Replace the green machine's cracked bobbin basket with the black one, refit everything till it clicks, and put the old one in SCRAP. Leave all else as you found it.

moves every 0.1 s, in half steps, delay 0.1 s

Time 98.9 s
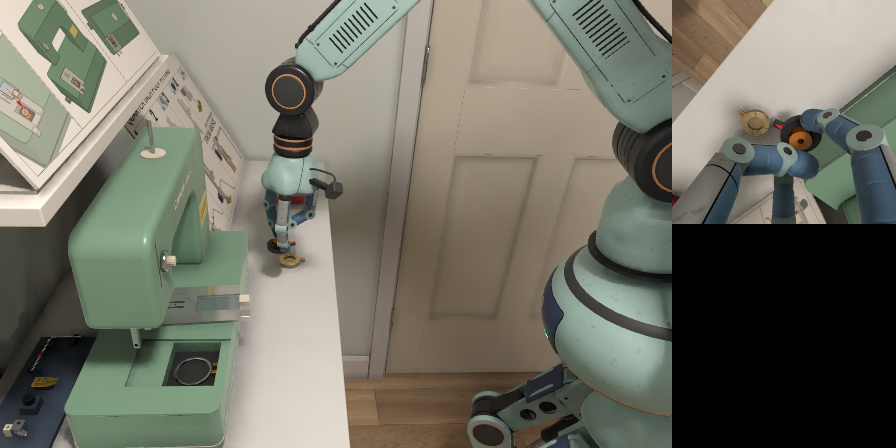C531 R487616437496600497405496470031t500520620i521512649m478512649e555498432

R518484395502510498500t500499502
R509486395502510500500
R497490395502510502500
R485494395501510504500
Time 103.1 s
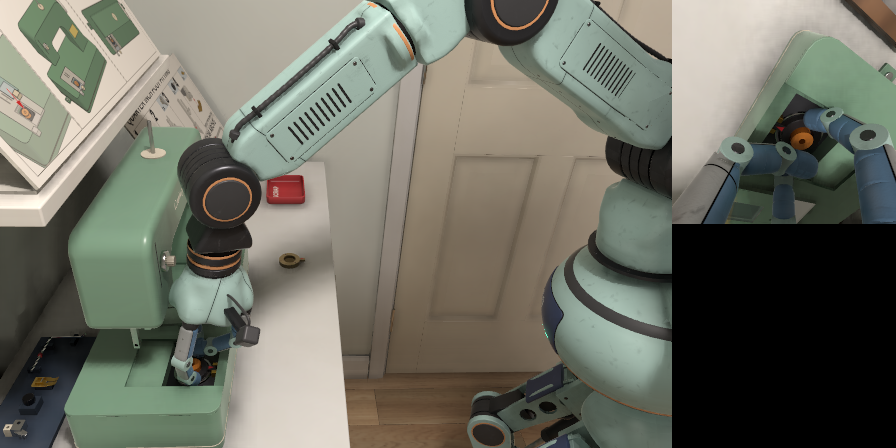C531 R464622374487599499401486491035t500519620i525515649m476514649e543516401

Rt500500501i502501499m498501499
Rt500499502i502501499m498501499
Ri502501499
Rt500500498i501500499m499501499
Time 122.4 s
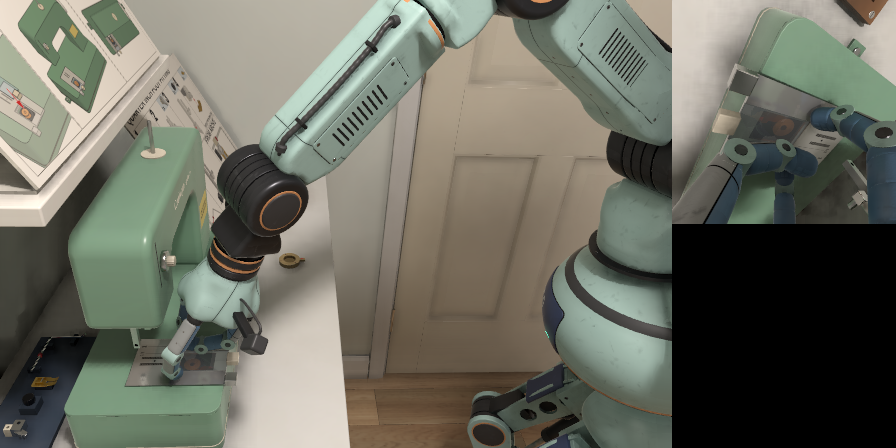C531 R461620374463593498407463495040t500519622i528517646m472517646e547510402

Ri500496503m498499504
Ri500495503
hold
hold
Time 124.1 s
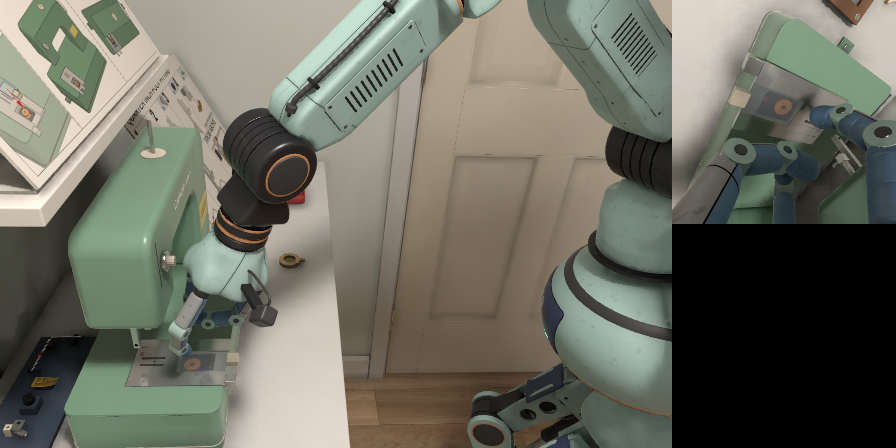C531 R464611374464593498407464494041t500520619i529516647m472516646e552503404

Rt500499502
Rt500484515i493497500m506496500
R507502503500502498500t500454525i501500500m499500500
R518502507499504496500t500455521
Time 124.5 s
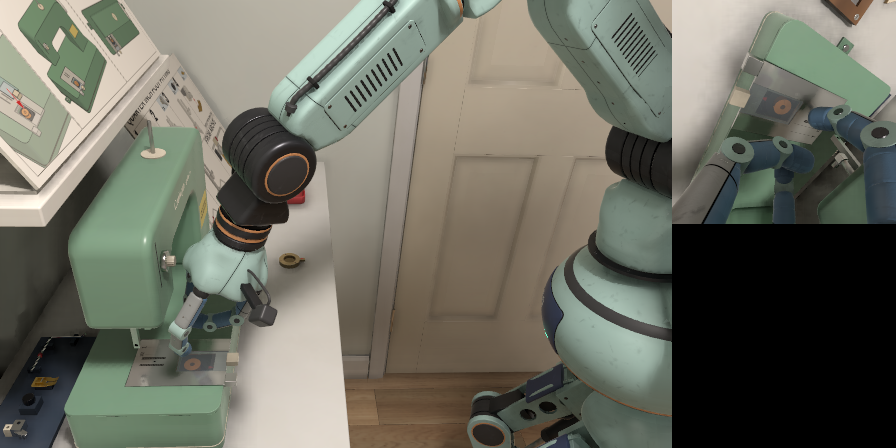C531 R464611375465594498406465495025t500503635i525515647m475514646e552503404

R528502517499506494500t500467511
R538502530498510490500t500485503
R543504547498516488500
R546506565499522486500
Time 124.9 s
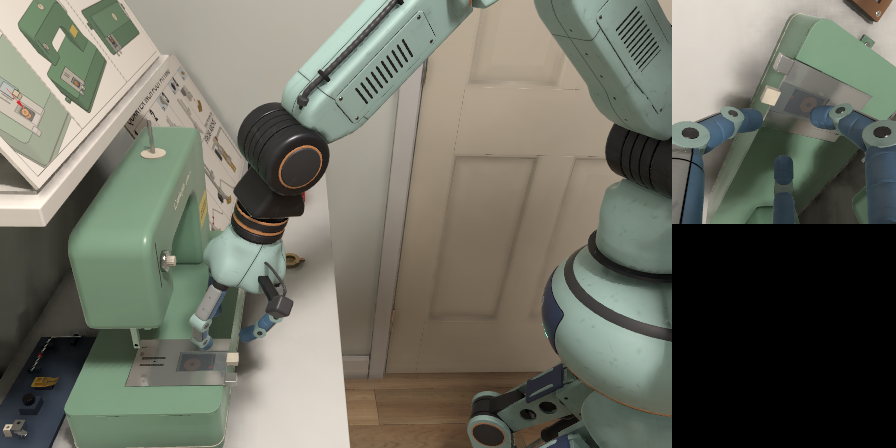C531 R472612381471596499404471503048t500470647i529516647m472516646e555500407

R544506584499528484500t500497500
R538506597497532484500
R533508606498534486500
R530510608500536488500
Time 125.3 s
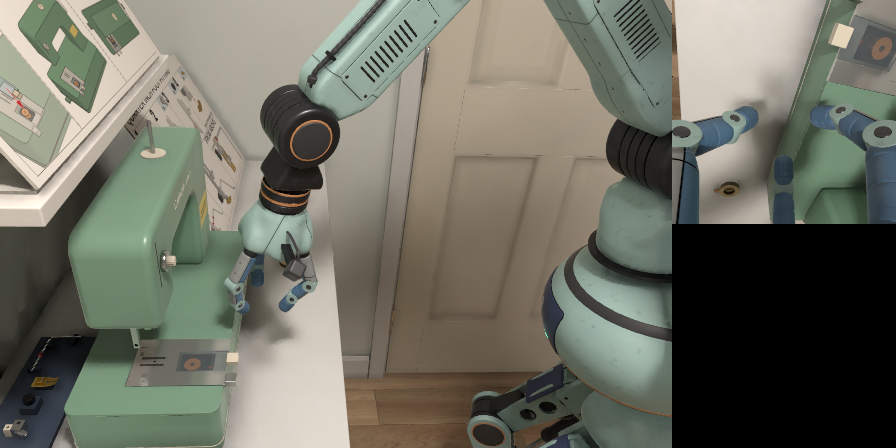C531 R481613402482598503405482526050t500467647i529516647m471516646e557496416

R523512606498536488500
R515516603498538490500
R509522606498538490500
R502528603498538490500
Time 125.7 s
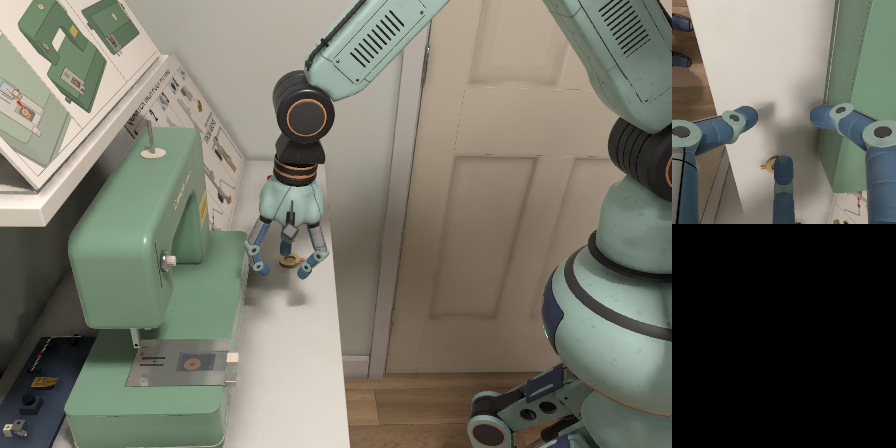C531 R486617426490599504415490552050t500467647i529516647m471516646e556497425

R498532600497538492500
R495534594497536494500
R493534583497532496500
R494536570497528496500
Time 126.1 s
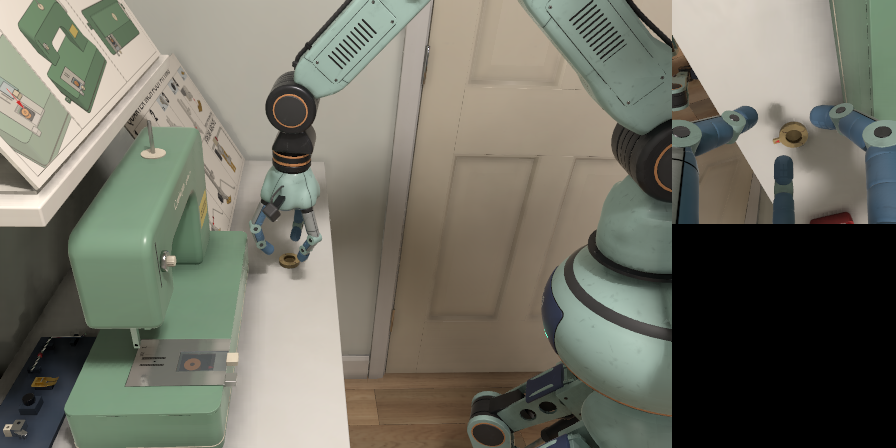C531 R485624446496600503432495573050t500467647i529516647m471516646e550503435

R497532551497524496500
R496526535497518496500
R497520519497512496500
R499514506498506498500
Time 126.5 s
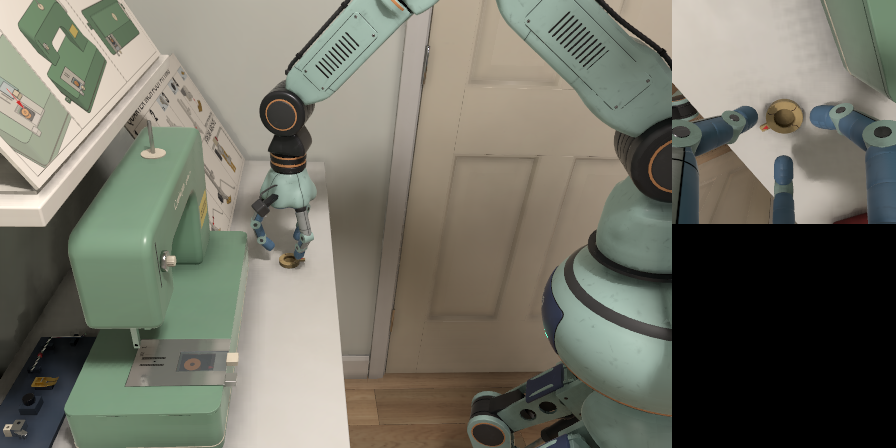C531 R485630455500600500444500583050t500467647i529516647m471516646e547509440

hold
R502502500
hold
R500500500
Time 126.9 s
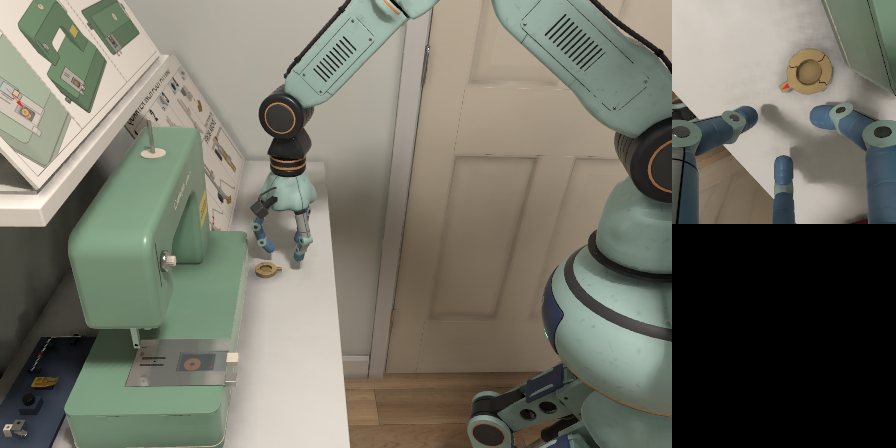C531 R485631455500600500444500583050t500467647i529516647m471516646e546509440

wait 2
R500500498500494502500t500503499i496498499m503498499
R499500496498486502500t500511496i486493495m513493495
R499498492499476506500t500505499i494497499m506497499
R498498488499466508500t500512497i486492495m514492495
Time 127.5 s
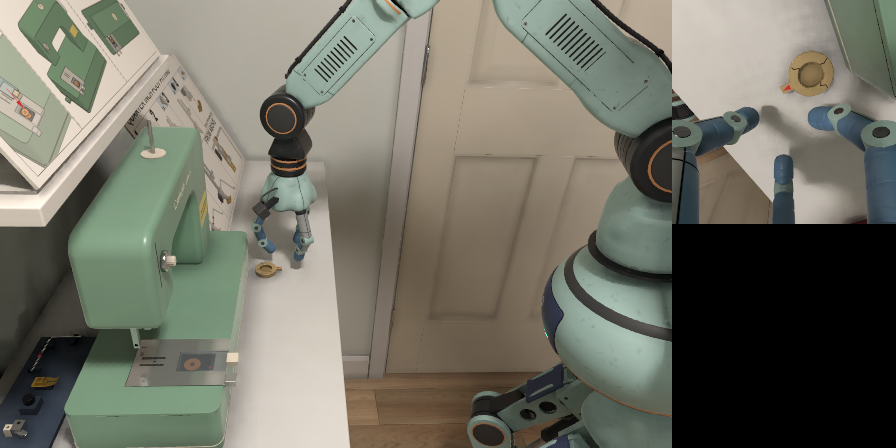C531 R484631455498600499438499579036t500473645i522512644m478513644e547509440

R497498484500456510500t500496502i506503503m495503503
R493500485502450514500t500495502
R494502487503444516500
R492502487504442513500
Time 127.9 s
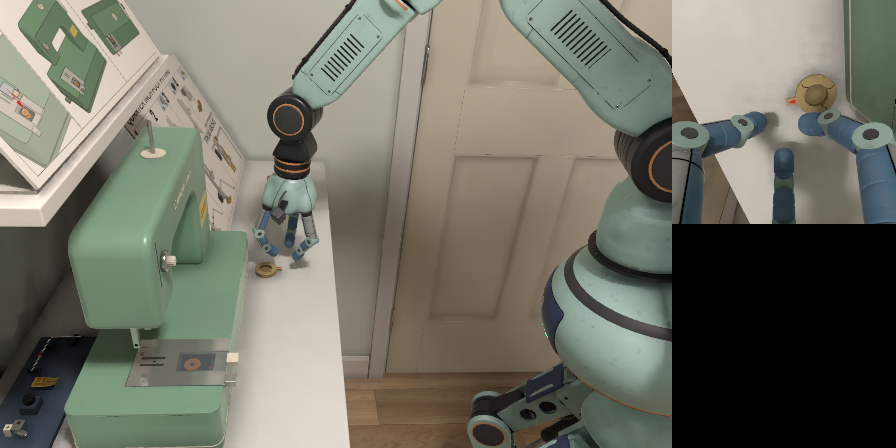C531 R483631451490599499415492552039t500472646i524513646m477513646e549506439

R490502490506446513500
R492504487509448515500
R492504489508454513500
R495502493508462509500
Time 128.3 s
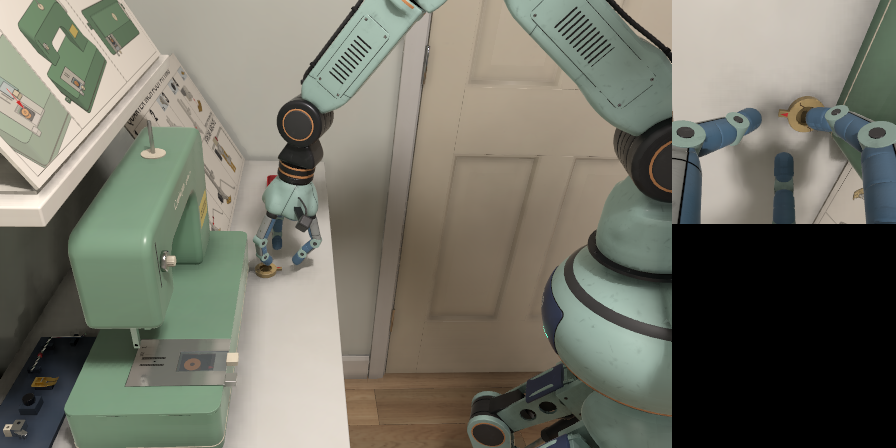C531 R481632449480598499403480513043t500470647i526515647m475515647e549505438

R495502495505474507500
R497502496503484506500
R500502498502492502500
R500500500
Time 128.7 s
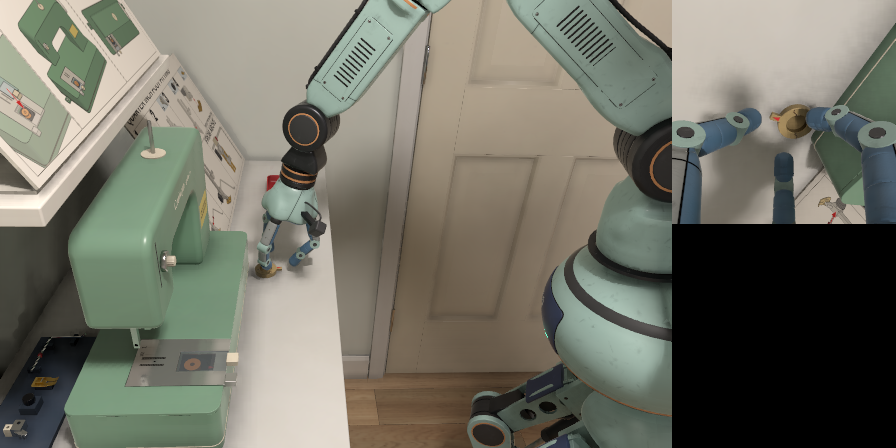C531 R480632448476597499403476495043t500470647i526515647m475515647e550505437

hold
hold
Rt500516501
Rt500526493
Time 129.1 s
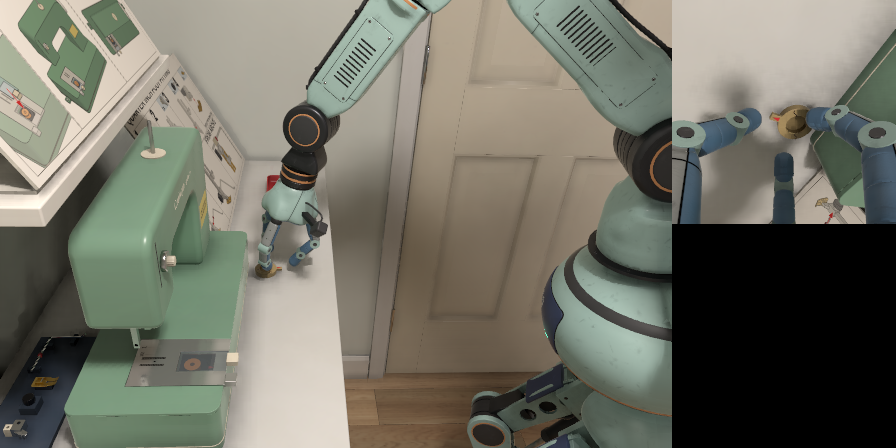C531 R480632448476597499403476494041t500473647i526515647m475515647e550505437

Rt500531486
Rt500531480
Rt500525483
Rt500516488
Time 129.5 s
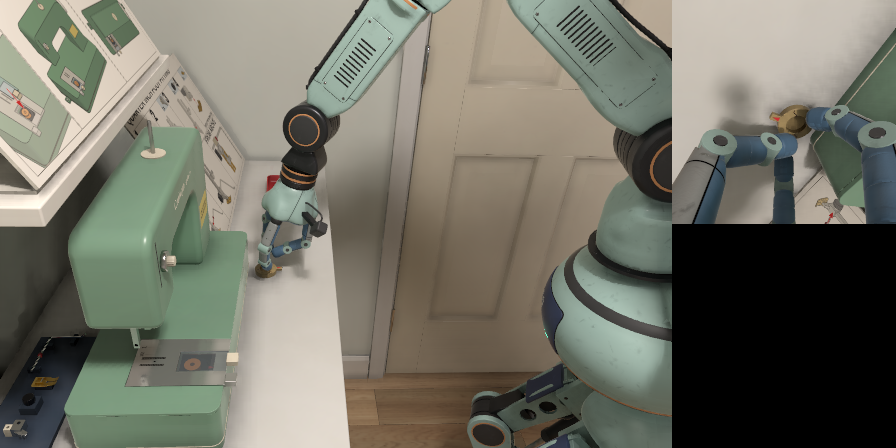C531 R480632448476597499403476495031t500512629i526515647m475515647e550505437

Rt500507494
hold
Rt500500498
Rt500501496
Rt500501496
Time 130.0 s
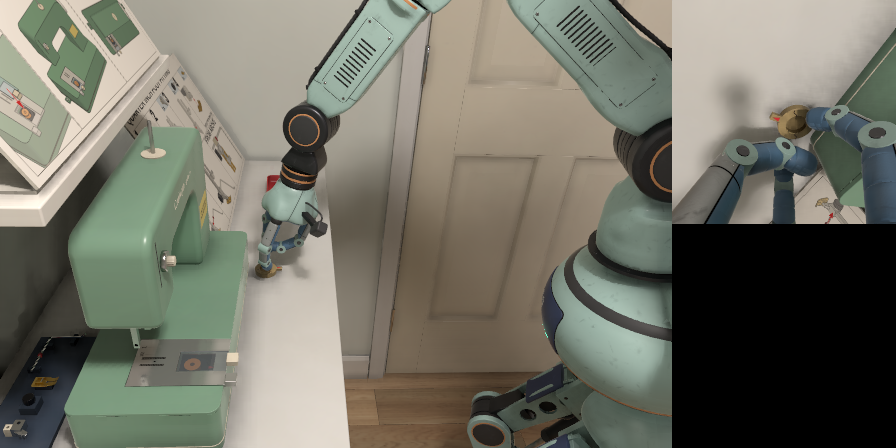C531 R480632448476597499403476495036t500519621i526515647m475515647e550505437

Rt500501497
Rt500498500
R500504500t500498500
R498508500t500499500
R498512500498500500500t500500499
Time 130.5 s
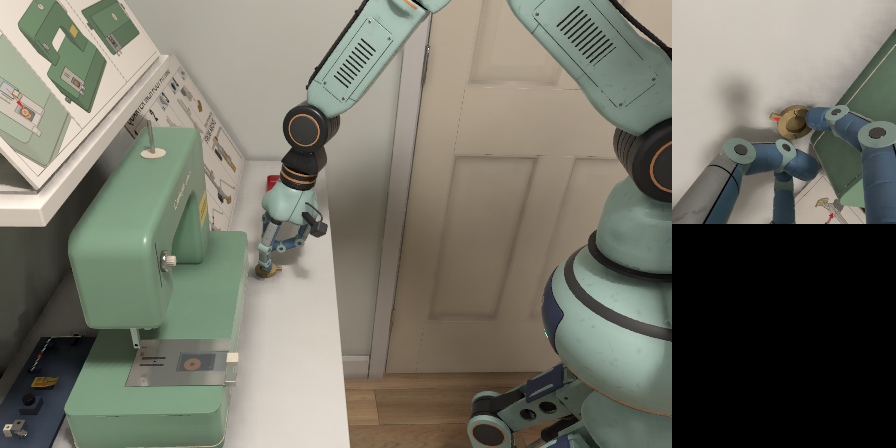C531 R480633448476597499403476495036t500518619i526515647m475515647e549505437

R500516500t500501498
R500516500
R500514498t500501498
R500510498
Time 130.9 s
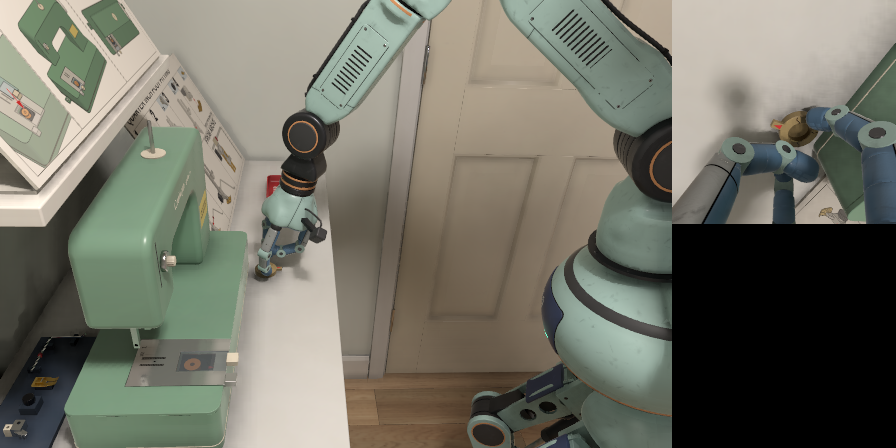C531 R479636448476597498403476495036t500519617i526515647m475515647e547507438

R500506500
hold
Rt500500501
Rt500500502
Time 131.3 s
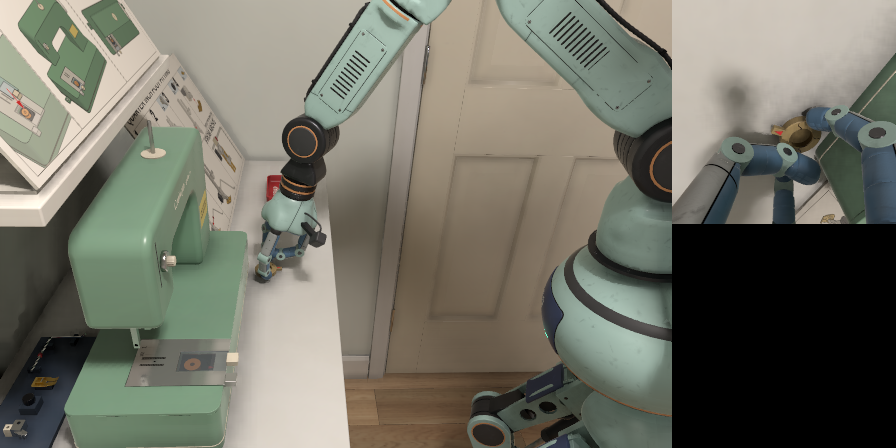C531 R479637448476597498403476495037t500520618i526515647m475515647e547508438

Rt500500502
Rt500500503i497498501m503498501
hold
Rt500499503i497498501m503498501
Rt500499503i496498500m504498500
Ri496499501m504499501
Rt500500499i495499501
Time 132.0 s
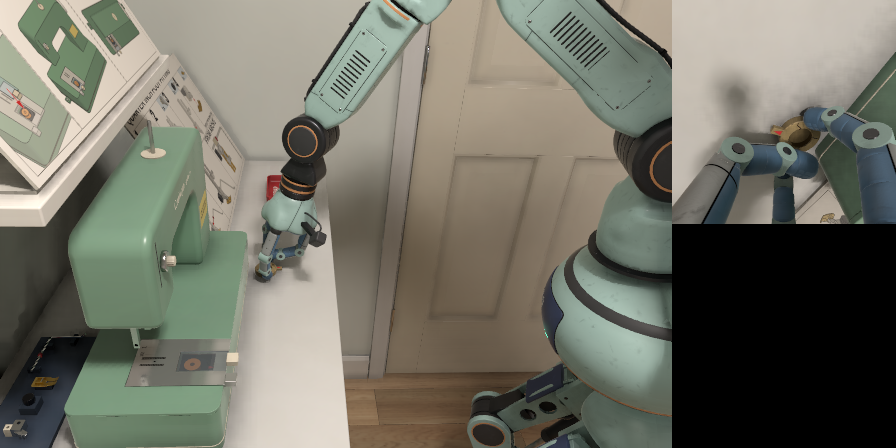C531 R479637448476597498403476495033t500519622i524513648m477513648e547508438

Ri494499500m505499500
Rm506498499
Rt500501499
Rt500500499
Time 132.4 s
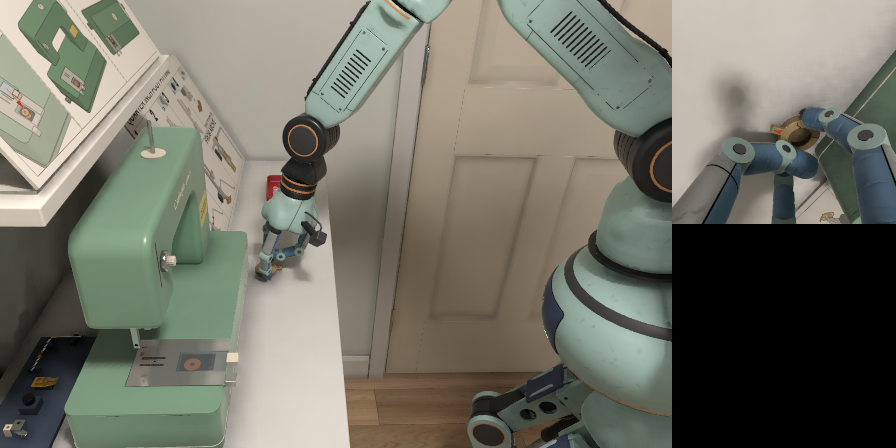C531 R479636448476597498403476495032t500520620i523513650m478513649e547508438

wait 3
R500502500
hold
R500500500
hold
R500496500
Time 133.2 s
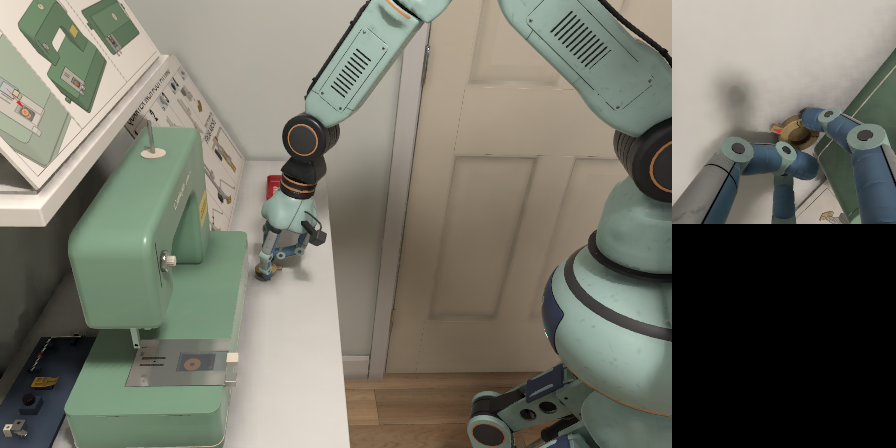C531 R479636448476597498403476495031t500519619i522513650m478512649e547507438

R502492500
R504486499t500500501
R504480499t500500502
R502478502t500500503
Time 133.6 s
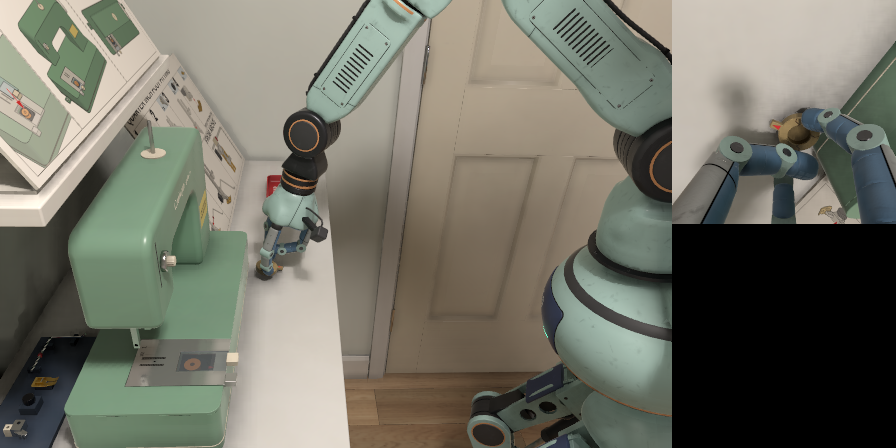C531 R480633447476597498403476495030t500519620i522513650m479512649e549505438

R502482502m504500499
R502488500t500500499
hold
hold
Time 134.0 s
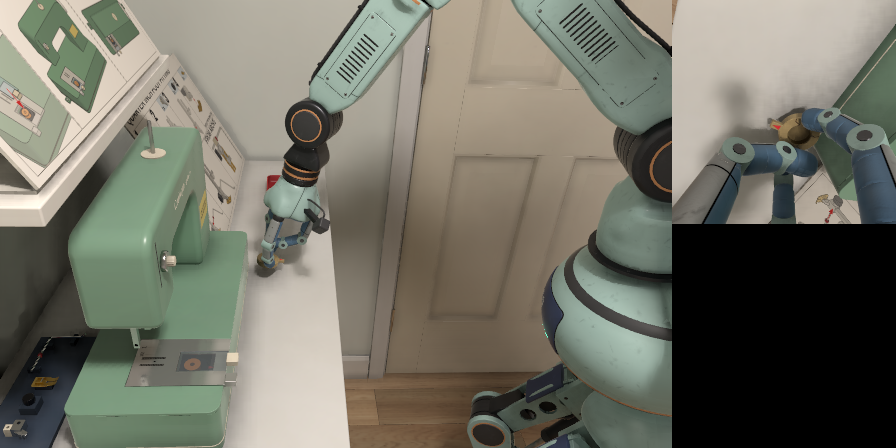C531 R481630448476597498403476495030t500519621i522513650m479512649e551503437

hold
R503498506
R507494515
R509492529
R512492543
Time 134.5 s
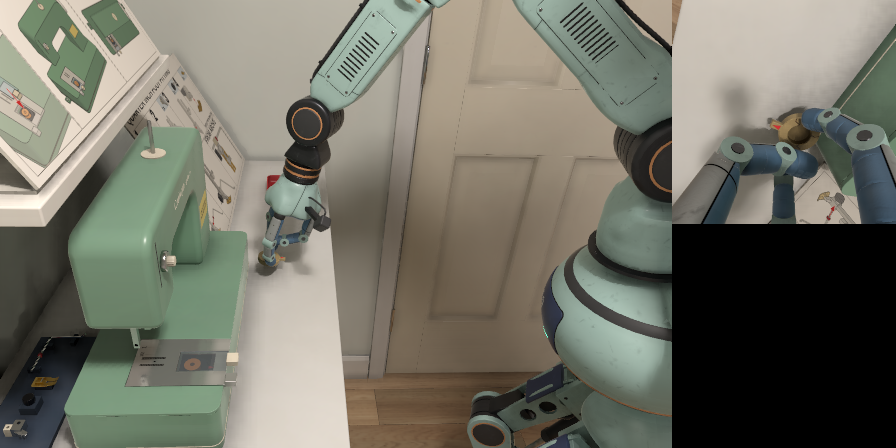C531 R481629450476597498403476495030t500519621i522513650m479512649e552503439

R511492561
R508492576
R504494589
R499494598
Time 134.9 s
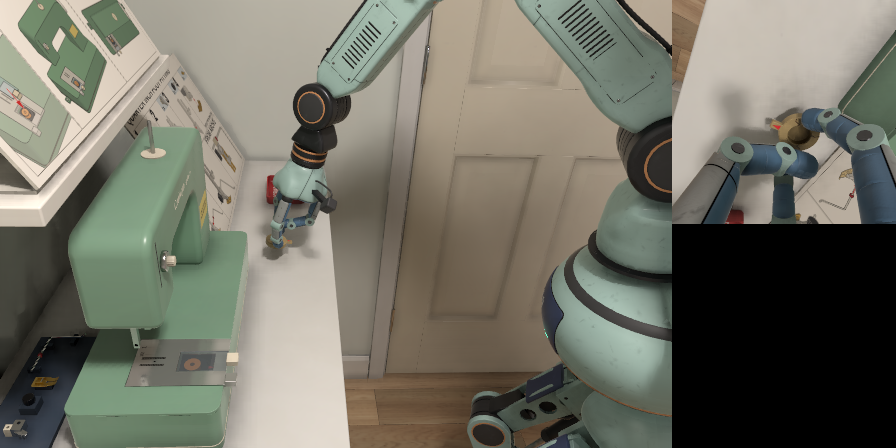C531 R484628465476597498403476495030t500519620i522513650m479512649e554503446

R496496600
R494496603500500502500
R496498602
R496496600
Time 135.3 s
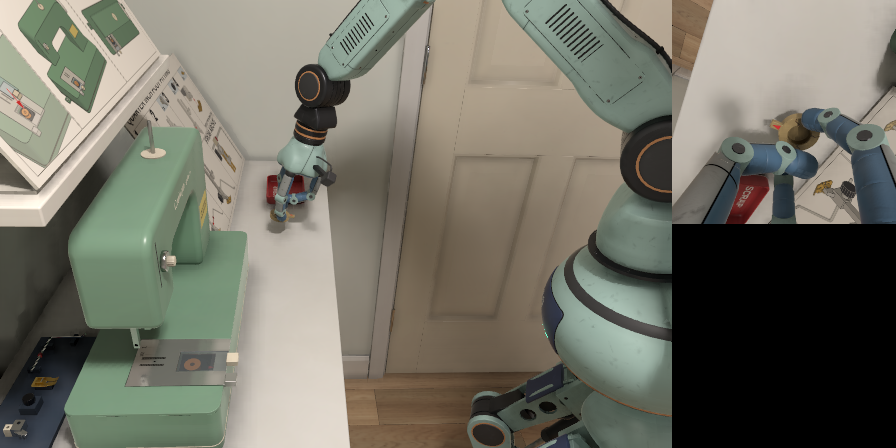C531 R483627487476597498403476495030t500519620i522513650m479512649e554508457

R495498598
R495500596500500500500
R495502586
R495502576
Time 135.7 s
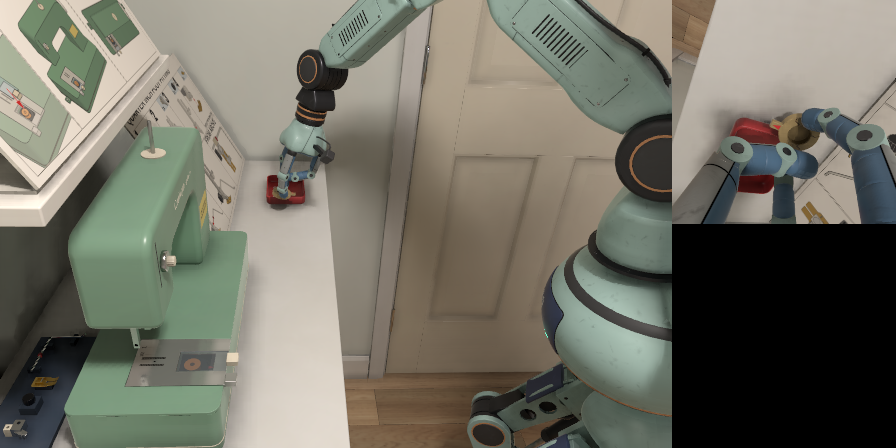C531 R483626509476597498403476495030t500519620i522513650m479512649e553516467

R497504560
R496504545
R497504531
R498502521
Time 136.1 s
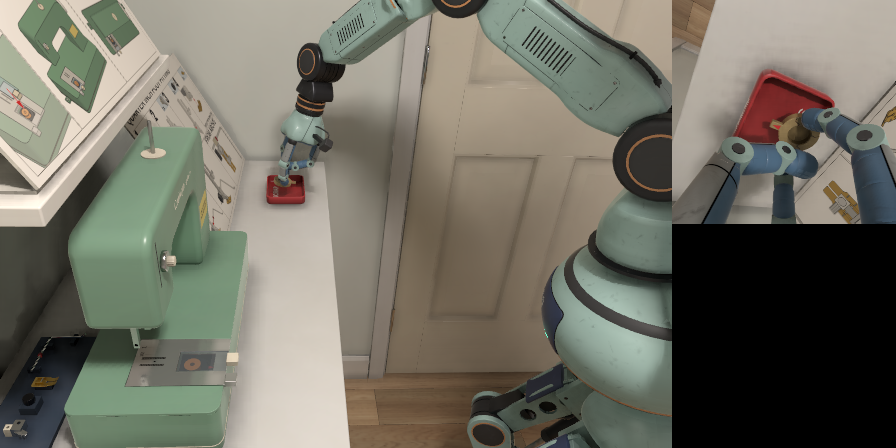C531 R482627521476597498403476495030t500519620i522513650m479512649e553522473

hold
R500500502
hold
hold
